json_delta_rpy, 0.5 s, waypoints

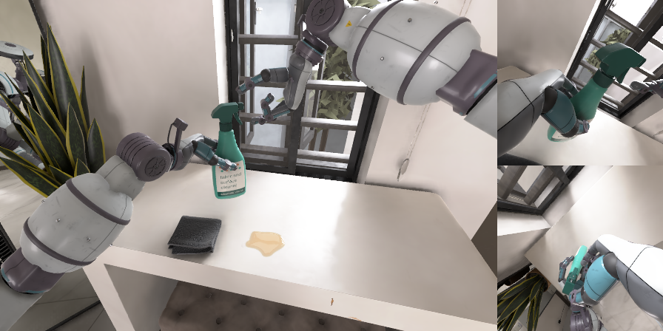R 851 154 1140, -21 90 -38, 22 -33 -92, 46, tips 21 13 153, 22 104 154, 8 54 93. L 836 218 981, 40 -75 -53, -88 -48 1, 45, tips 21 -24 153, 30 -88 155, 6 -90 154. Camera 246 20 1335, 83 19 -52, 23 -97 0

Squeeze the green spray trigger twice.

{"right": {"position": {"x": -19.5, "y": 8.4, "z": 1.5}, "rotation": {"roll": -9.3, "pitch": -18.4, "yaw": -4.7}, "grip": 0.42, "thumb": {"thumb_x": 0.2, "thumb_y": -3.2, "thumb_z": 0.0}, "index": {"index_x": -0.1, "index_y": 2.1, "index_z": 0.0}, "middle": {"middle_x": 0.0, "middle_y": 0.2, "middle_z": 0.4}}, "left": {"position": {"x": -0.7, "y": 0.5, "z": 1.4}, "grip": 0.25, "thumb": {"thumb_x": 3.3, "thumb_y": -25.0, "thumb_z": -5.9}, "index": {"index_x": 0.4, "index_y": 15.8, "index_z": -3.4}, "middle": {"middle_x": 0.1, "middle_y": 9.2, "middle_z": -2.3}}}
